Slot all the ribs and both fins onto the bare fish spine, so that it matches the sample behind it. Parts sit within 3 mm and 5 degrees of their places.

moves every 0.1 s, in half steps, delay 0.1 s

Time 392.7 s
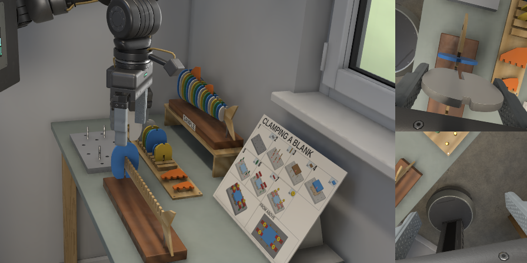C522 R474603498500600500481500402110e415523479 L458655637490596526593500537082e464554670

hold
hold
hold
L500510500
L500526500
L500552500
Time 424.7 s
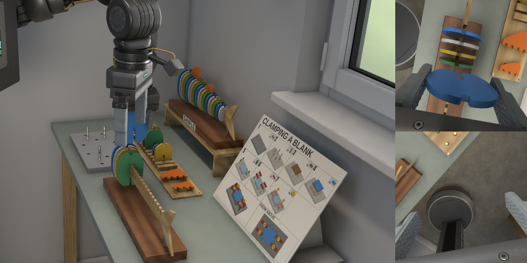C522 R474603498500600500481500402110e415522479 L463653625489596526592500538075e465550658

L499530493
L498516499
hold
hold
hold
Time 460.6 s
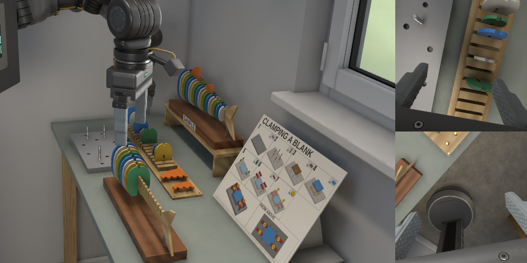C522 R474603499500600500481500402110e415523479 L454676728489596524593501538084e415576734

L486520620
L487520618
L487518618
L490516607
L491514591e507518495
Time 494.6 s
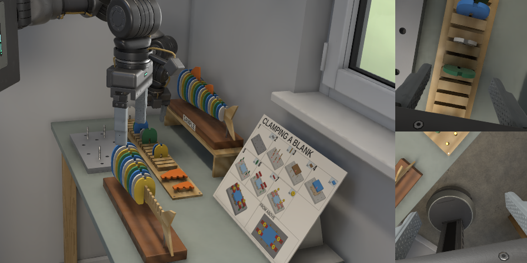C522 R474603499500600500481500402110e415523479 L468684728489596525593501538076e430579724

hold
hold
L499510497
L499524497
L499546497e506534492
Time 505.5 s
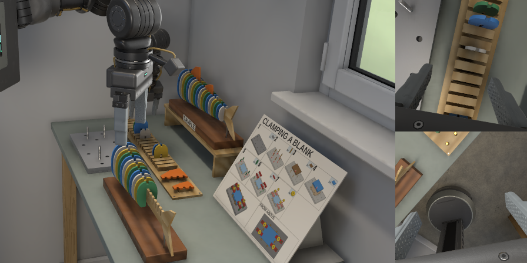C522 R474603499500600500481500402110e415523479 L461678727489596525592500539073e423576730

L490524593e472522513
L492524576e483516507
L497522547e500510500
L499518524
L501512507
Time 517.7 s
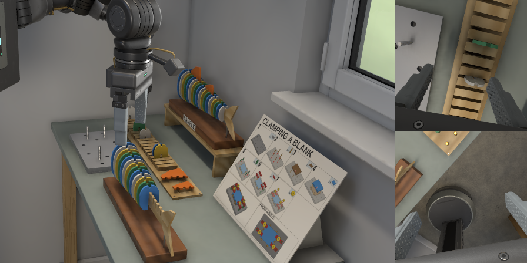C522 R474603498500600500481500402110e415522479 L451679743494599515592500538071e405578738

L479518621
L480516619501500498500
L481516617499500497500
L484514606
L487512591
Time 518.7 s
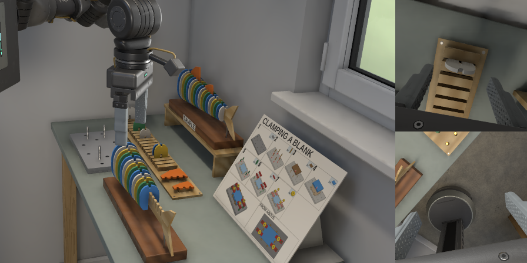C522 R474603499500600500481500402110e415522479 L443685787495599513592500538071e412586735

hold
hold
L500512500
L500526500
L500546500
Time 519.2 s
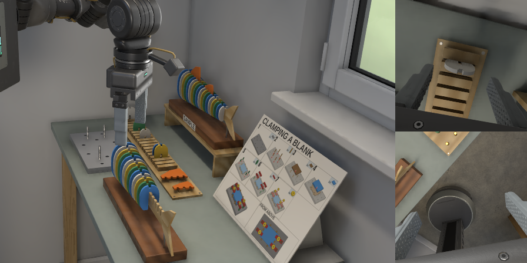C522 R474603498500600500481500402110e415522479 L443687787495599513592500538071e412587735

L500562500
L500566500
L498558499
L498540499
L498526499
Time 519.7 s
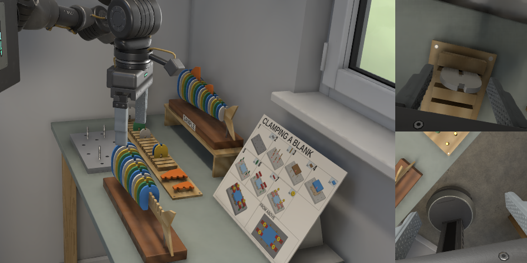C522 R474603499500600500481500402110e415522479 L443699787494599513592500538071e417598730

L500512500
hold
L500500500
L500500500500500500474
hold
hold
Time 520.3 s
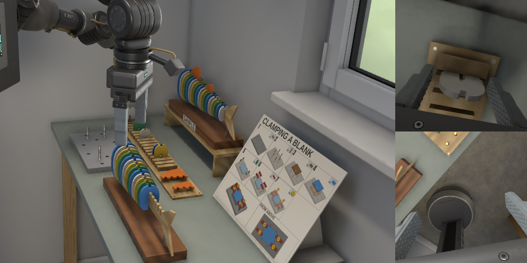C522 R474603498500600500481500402110e415522479 L443703787495599513592500538071e417602728

hold
hold
hold
L500498500500500500493
L500486500500500500504
L501470498
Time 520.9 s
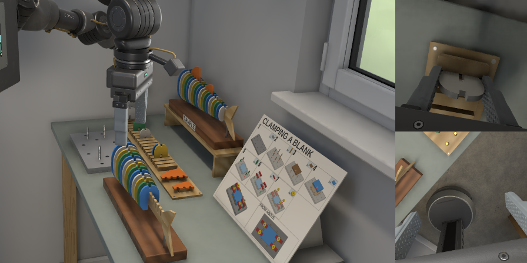C522 R474603499500600500481500402110e415522479 L443703787495599513592500538051e417602728

L502450487
L502438472
L509436440
L514444411
L518454389
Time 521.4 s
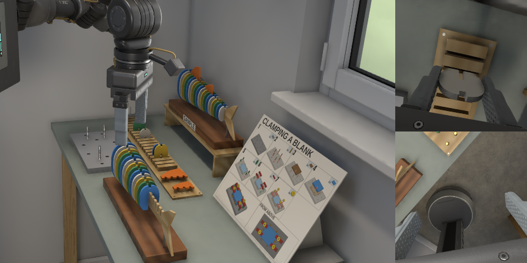C522 R474603499500600500481500402110e415522479 L445690780495599513592500538051e411588735

L519464383
L521470379
L521474379
L521476379
L519476378
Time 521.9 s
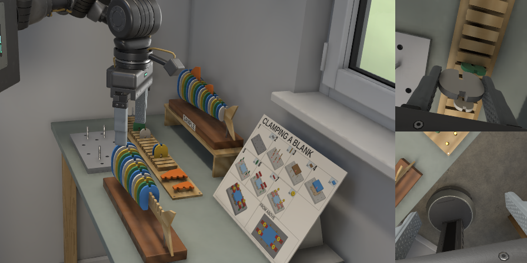C522 R474603498500600500481500402110e415522479 L449683755495599513592499538051e402580739

L519476378
L522476377
L521478379e551496482
L521476379
L521474379
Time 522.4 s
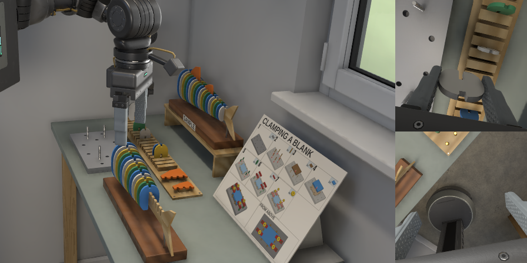C522 R474603499500600500481500402110e415522479 L455676723495599513592500538051e408580737

L520476381
L519476378e578488458
Re498500499 L519476378e589472445
Re498500499 L520474381e593458436
L520476381e592458425
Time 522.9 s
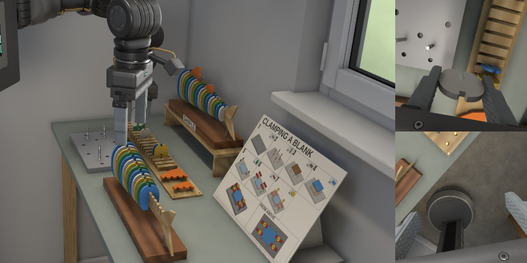C522 R474603499500600500481500402110e415522479 L460670694495599513592500538051e426577728

L520474381e588460420
L520474381e583468411
L520474381e579464407
L520474381e574462398
L521474379e568466393
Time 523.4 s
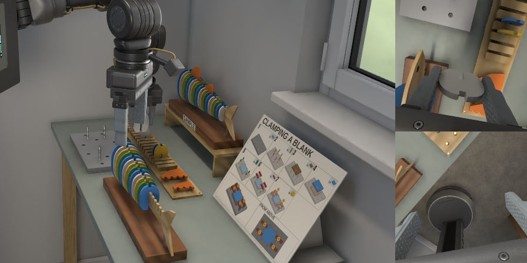C522 R474603498500600500481500402110e415523479 L465664666495599513592500539051e447568708

L521476379e559474393
L522474377e551464387
L521474379e543462385
L519474383
L519474383
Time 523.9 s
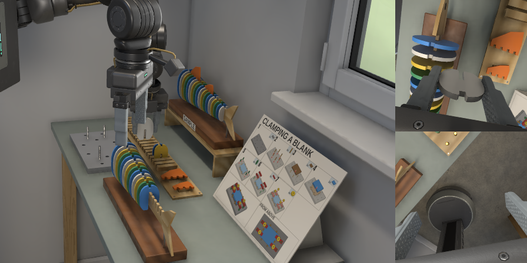C522 R474603498500600500481500402110e415522479 L470658637494599513592500538051e461559681

L519474383
L520476381e515482387
L520476381e505468380
L521476379e498470377
L518482380e493486377
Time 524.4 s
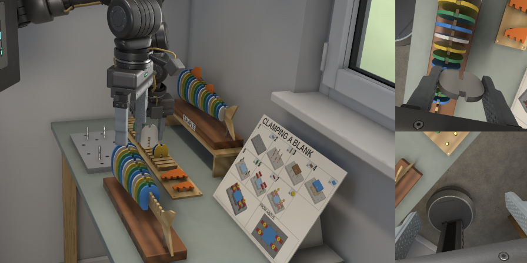C522 R474603499500600500481500402110e415522479 L475653611494599513592500538051e466555654

L519494383
L517522397
L516548417
L510568447
L508570470
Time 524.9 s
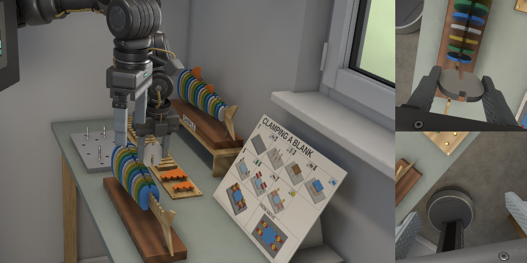C522 R474603498500600500481500402110e415522479 L480656583494599513592501538051e464557627

L502556492
L501536498
L499518502
hold
hold
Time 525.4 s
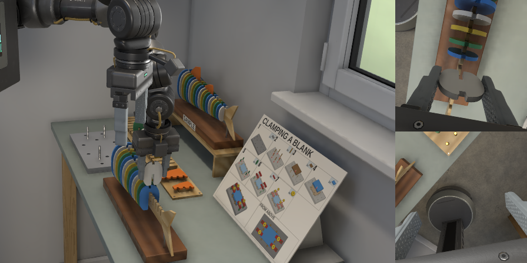C522 R474603499500600500481500402110e415522479 L480666581495599513592500538051e464567622

hold
L500510500
L502522501498500499500
L502542501
L502554501497502496500
L499562502
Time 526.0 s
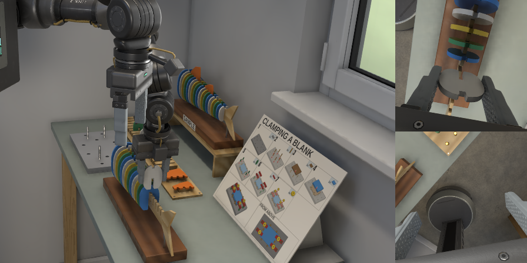C522 R474603498500600500481500402110e415522479 L480670581495599512592500538051e464570622

L500558500
L500552500
L500544500
L500532500
L500524500
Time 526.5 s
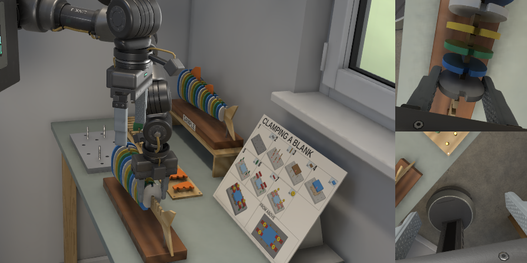C522 R474603498500600500481500402110e415522479 L480684581496599511593499538051e464580620

L500512500
hold
L500500500
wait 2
L500500500500500500517
hold
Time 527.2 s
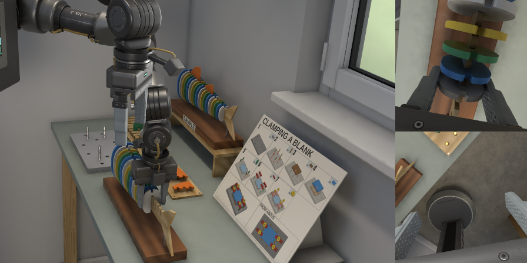C522 R474603498500600500481500402110e415522479 L480687581496599511593499538051e464582620

hold
hold
hold
hold
L500492500
L500478500
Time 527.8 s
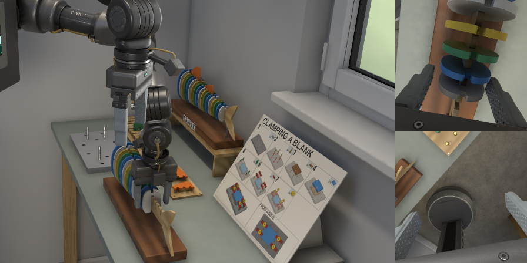C522 R474603498500600500481500402110e415522479 L480687581496599511593499538068e464582620

L500454500
L499426502
L499414511
L498422528e509436540
L501444558e510448556
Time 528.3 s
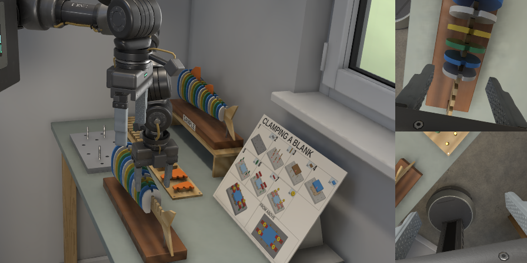C522 R474603498500600500481500402110e415522479 L480675582497599511593499537068e465574623

L502466592
L501486616
L499496626501498503500
L501498627
L501496627502500501500e495482611
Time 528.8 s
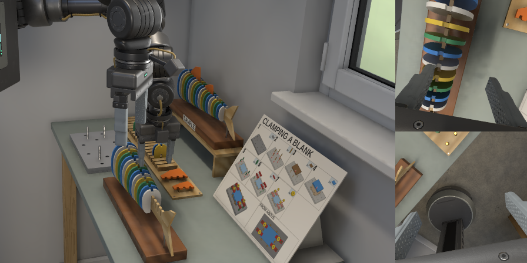C522 R474603499500600500481500402110e415522479 L480667606496599511592500538068e468565645

L500496624e489484610
L499498626e482484609
L499498626e477490607
L500498629
L501498627e465510608
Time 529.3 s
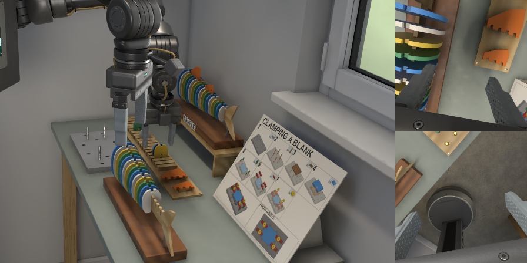C522 R474603498500600500481500402110e415522479 L480666636496599512593499538068e465562671

L500498624502500501500e460512605
L499500626
L500498624502500501500
L501498627
L500496624
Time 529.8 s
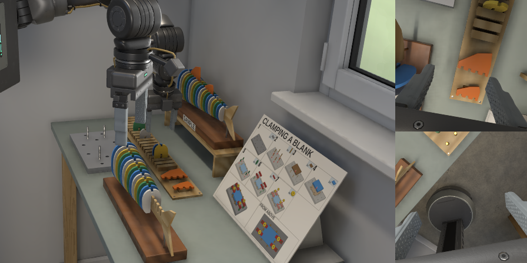C522 R474603498500600500481500402110e415522479 L480666664495599512593500538068e454563697

L500500618
L499504606502500501500e452516563
L500524587
L501556567
L501580545e493562514
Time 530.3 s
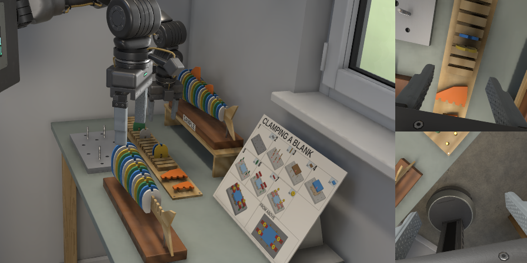C522 R474603499500600500481500402110e415522479 L480667691495599513593500538068e443566713

Re500498500 L501584525e497570505
L499568511
L500548504
L501526498
hold
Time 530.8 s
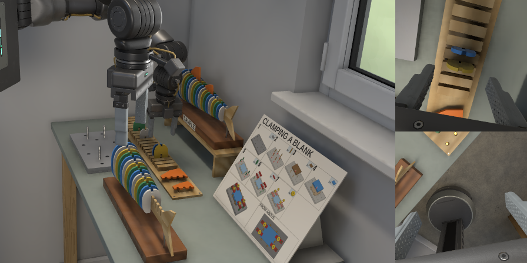C522 R474603499500600500481500402110e415522479 L480685697494599513593500538068e442579714

hold
hold
hold
L499510502
L499524502
L500546500
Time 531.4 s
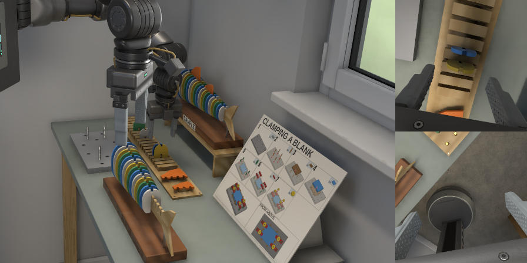C522 R474603499500600500481500402110e415522479 L480685697495599513593500538068e443580713

L501564498
L500568500498500499500
L500558500
L500542500
L500528500500500500500
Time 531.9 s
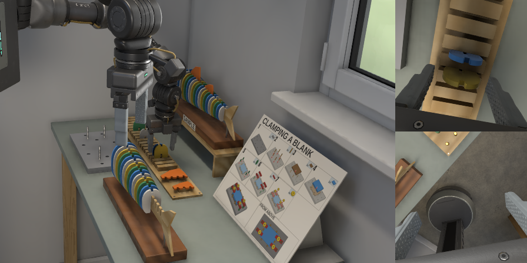C522 R474603498500600500481500402110e415522479 L480699697495599513593500538068e445588710

hold
hold
hold
L500500500500500500474
hold
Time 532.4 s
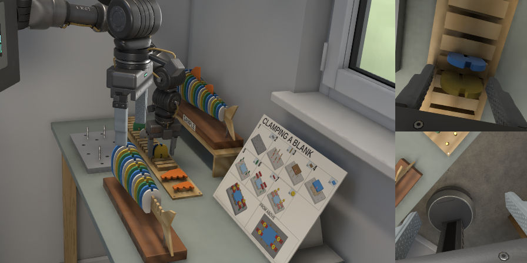C522 R474603498500600500481500402110e415522479 L480703697495599513593500538068e445591709

hold
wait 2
L500500500500500500493
L500492500500500500504
L500478500
L500452496
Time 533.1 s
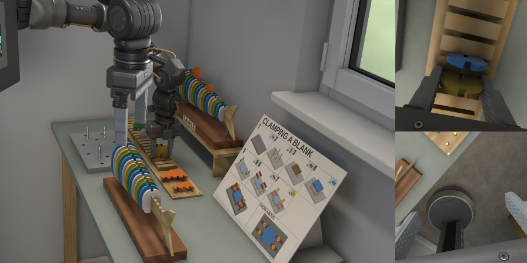C522 R474603498500600500481500402110e415522479 L480703697494599513593501538049e445590709

L498422486e494452517
L500406464e500442509
L500408436
L502422410
L501440392
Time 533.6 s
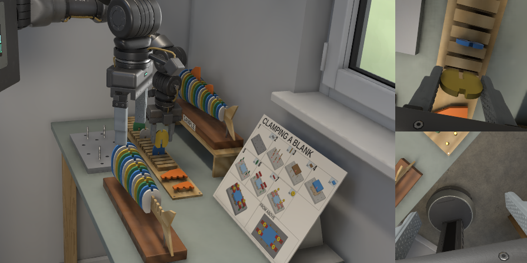C522 R474603499500600500481500402110e415522479 L480685691495599512593500538049e445580711

L501456383
L501466378
L499470377e550486424
L499470377e549480417
L501470378e547466407
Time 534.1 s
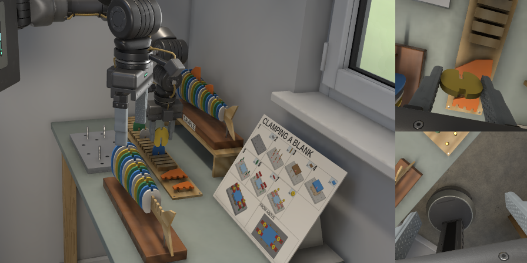C522 R474603498500600500481500402110e415522479 L481675666495599513593500538049e455576698

L501470378500500500500e543466403
L500472376e539464392
L501472378e531466391
L501472378e525470390
L501470378
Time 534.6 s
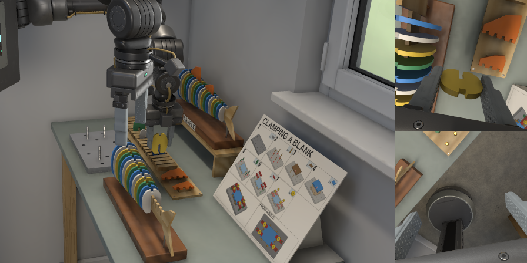C522 R474603498500600500481500402110e415522479 L481667634495599513593500538049e465568673

L499470377e512480388
L500470376e505472385
L501472378e498474381
L501472378
L500478380
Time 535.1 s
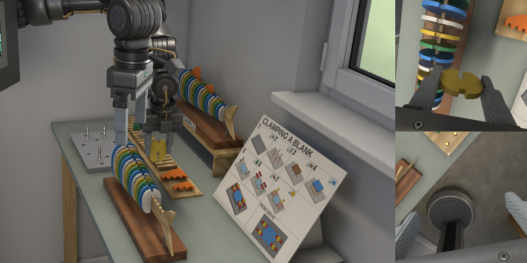C522 R474603499500600500481500402110e415522479 L482661608494599513593500538049e467562646

L501492383
L501514398
L501534425
L499544455
L501540480
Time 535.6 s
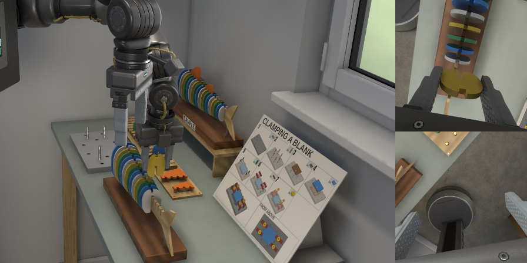C522 R474603498500600500481500402110e415522479 L482661579494599513593501538049e464566621

L502526496
hold
L499502502
hold
hold
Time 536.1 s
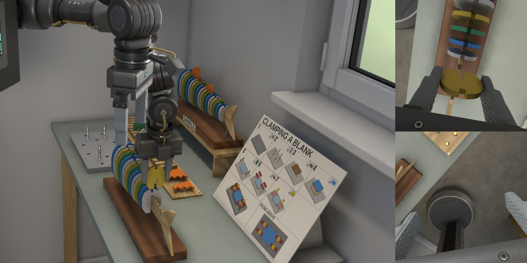C522 R474603499500600500481500402110e415522479 L482666576495599513593500538049e463570617

L500510500
L500522500
L499542502
L500554500499500497500e497530492
L500560500
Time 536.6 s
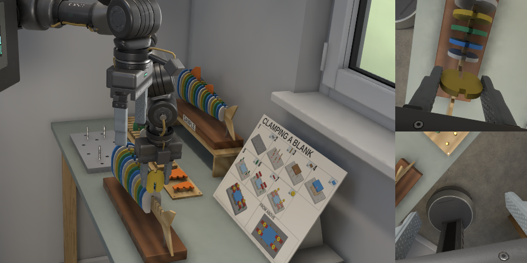C522 R474603498500600500481500402110e415522479 L482670576494599513593500538049e463573617

L500556500
L499550502
L500544500
L500534500
L500524500
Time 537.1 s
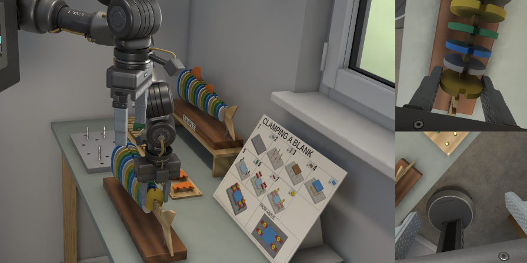C522 R474603498500600500481500402110e415522479 L482683577495599513593500538049e462582614

L500510500
hold
hold
L500500500500500500517
hold
hold
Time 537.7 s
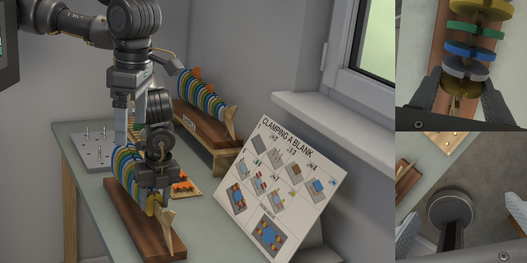C522 R474603498500600500481500402110e415522479 L482686576496599512593499538049e461584614

hold
hold
hold
L500498500
L500486500
L500470500
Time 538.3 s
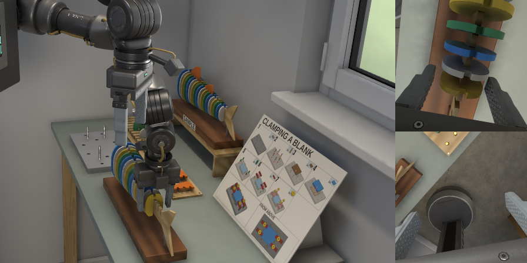C522 R474603498500600500481500402110e415522479 L482686576496599513593499538066e461584614

L498440504
L498414508
L498396519
L494392535e513416551
L491406560e513420569
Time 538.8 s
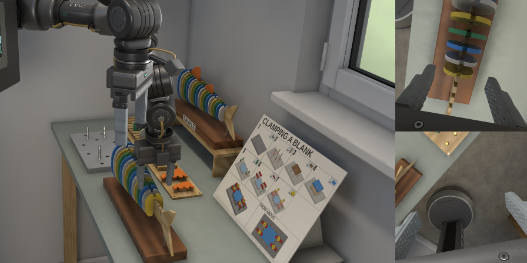C522 R474603498500600500481500402110e415522479 L482668579496599512593499538066e464573619

L488424583
L484460606501500503500
L484486615
L484510621
L484518619e501500612
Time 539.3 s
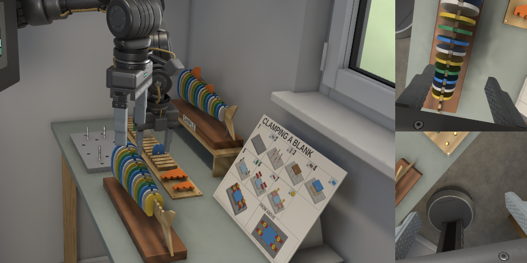C522 R474603498500600500481500402110e415522479 L479656600496599512593499538066e467560641

L482522620e495502611
L482520616e490506604
L483520618e484510606
L483522616e478506605
L483524618
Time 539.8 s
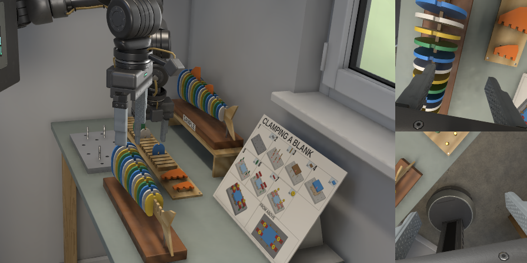C522 R474603498500600500481500402110e415522479 L475661626495599513593500538066e465561668

L483522618
L483520618
L483522618
L483522616
L483522618
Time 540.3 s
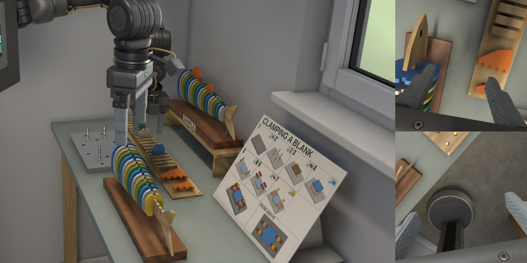C522 R474603498500600500481500402110e415522479 L470667657495599512593500538066e456564693

L483522616
L483522618
L483522618
L483520616e424530579
L483520616e424536570
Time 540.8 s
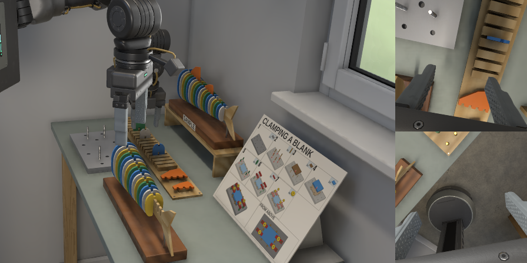C522 R474603498500600500481500402110e415522479 L466671683495599512593500538066e441569715

L483522616e426528562
L483522616
L483522616
L482520616
L483522616
